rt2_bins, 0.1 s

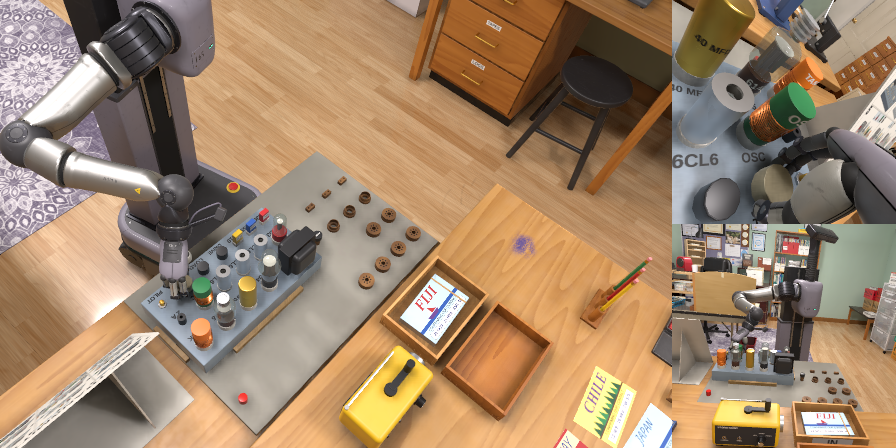R 365 -460 80, 0 0 -100, 42 -91 0, 31, tips 13 17 105, 20 60 105, 5 61 105, -8 33 55. Base. Camera 777 -834 1089, -17 54 -82, 89 44 11

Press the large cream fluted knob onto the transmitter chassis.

0 128 128 129 128 128 128 212 128 130 127 128 127 127 128 127 127 128 128 128 128 128 128
